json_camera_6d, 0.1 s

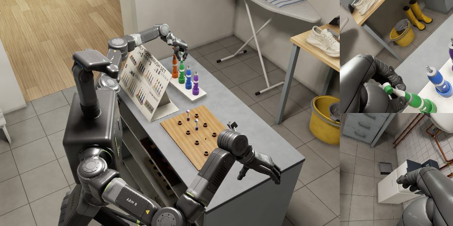R 297 215 1239, 3 73 68, 100 -5 1, 96, tips 15 -12 123, 21 106 124, 4 106 125, -13 107 122, -28 104 102. L 67 -315 2100, 6 75 65, -96 23 -18, 2, tips 15 -36 124, 24 -57 125, 6 -50 125, -10 -43 56, -22 -41 51. Base. Camera 1398, -3 -73 -68
{"right": {"position": [0.297, 0.215, 1.239], "rotation": [-0.044, -0.677, 0.735, 0.999, -0.051, 0.012], "gripper": 0.096, "thumb": [0.015, -0.012, 0.123], "index": [0.021, 0.106, 0.124], "middle": [0.004, 0.106, 0.125], "ring": [-0.013, 0.107, 0.122], "little": [-0.028, 0.104, 0.102]}, "left": {"position": [0.067, -0.315, 2.100], "rotation": [0.287, 0.615, -0.735, -0.956, 0.230, -0.182], "gripper": 0.002, "thumb": [0.015, -0.036, 0.124], "index": [0.024, -0.057, 0.125], "middle": [0.006, -0.050, 0.125], "ring": [-0.010, -0.043, 0.056], "little": [-0.022, -0.041, 0.051]}, "base": [0.000, 0.000, 0.000]}

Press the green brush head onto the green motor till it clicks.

{"right": {"position": [0.297, 0.215, 1.239], "rotation": [-0.044, -0.677, 0.735, 0.999, -0.051, 0.013], "gripper": 0.096, "thumb": [0.015, -0.012, 0.123], "index": [0.021, 0.106, 0.124], "middle": [0.004, 0.106, 0.125], "ring": [-0.013, 0.107, 0.122], "little": [-0.028, 0.104, 0.102]}, "left": {"position": [0.067, -0.308, 2.107], "rotation": [0.285, 0.616, -0.735, -0.957, 0.221, -0.187], "gripper": 0.000, "thumb": [0.017, -0.051, 0.119], "index": [0.022, -0.045, 0.121], "middle": [0.006, -0.047, 0.123], "ring": [-0.011, -0.043, 0.055], "little": [-0.021, -0.041, 0.051]}, "base": [0.000, 0.000, 0.000]}
